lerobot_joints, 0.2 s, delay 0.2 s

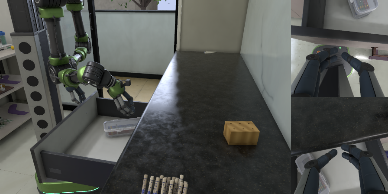R joints 52 -9 119 51 -97 63, 420 -459 248, 52 -24 -82, -42 -91 0, 10, tips 0 -14 145, 12 13 147, -12 12 147. L joints -96 -23 114 -14 -47 165, 122 -101 130, 39 -12 -91, -31 -95 0, 9, tips 0 14 145, 12 -12 147, -12 -12 147. Torso joints 603. Base. Camera 422 -1362 727, 6 91 -42, 100 -7 -1
{"right_j1.pos": 52.0, "right_j2.pos": -8.7, "right_j3.pos": 118.8, "right_j4.pos": 50.9, "right_j5.pos": -97.2, "right_j6.pos": 62.7, "right_grip.pos": 8, "right_thumb_x.pos": 0.0, "right_thumb_y.pos": -14.0, "right_thumb_z.pos": 145.1, "right_index_x.pos": 11.5, "right_index_y.pos": 12.9, "right_index_z.pos": 147.0, "right_middle_x.pos": -11.5, "right_middle_y.pos": 12.4, "right_middle_z.pos": 146.7, "left_j1.pos": -95.8, "left_j2.pos": -23.4, "left_j3.pos": 114.2, "left_j4.pos": -13.6, "left_j5.pos": -46.9, "left_j6.pos": 164.5, "left_grip.pos": 7, "left_thumb_x.pos": 0.0, "left_thumb_y.pos": 13.7, "left_thumb_z.pos": 145.4, "left_index_x.pos": 11.5, "left_index_y.pos": -12.3, "left_index_z.pos": 146.6, "left_middle_x.pos": -11.5, "left_middle_y.pos": -11.8, "left_middle_z.pos": 146.6, "t1.pos": 603.2, "forward.pos": 0.0, "left.pos": 0.0, "turn_left.pos": 0.0}

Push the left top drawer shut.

{"right_j1.pos": 52.0, "right_j2.pos": -8.7, "right_j3.pos": 118.8, "right_j4.pos": 50.9, "right_j5.pos": -97.2, "right_j6.pos": 62.7, "right_grip.pos": 8, "right_thumb_x.pos": 0.0, "right_thumb_y.pos": -14.5, "right_thumb_z.pos": 145.0, "right_index_x.pos": 11.5, "right_index_y.pos": 13.5, "right_index_z.pos": 147.0, "right_middle_x.pos": -11.5, "right_middle_y.pos": 12.5, "right_middle_z.pos": 146.6, "left_j1.pos": -88.1, "left_j2.pos": -22.2, "left_j3.pos": 113.1, "left_j4.pos": -6.4, "left_j5.pos": -45.5, "left_j6.pos": 153.9, "left_grip.pos": 7, "left_thumb_x.pos": 0.0, "left_thumb_y.pos": 14.1, "left_thumb_z.pos": 145.9, "left_index_x.pos": 11.5, "left_index_y.pos": -12.0, "left_index_z.pos": 146.8, "left_middle_x.pos": -11.5, "left_middle_y.pos": -12.0, "left_middle_z.pos": 146.6, "t1.pos": 603.2, "forward.pos": -0.2, "left.pos": 0.0, "turn_left.pos": 0.0}
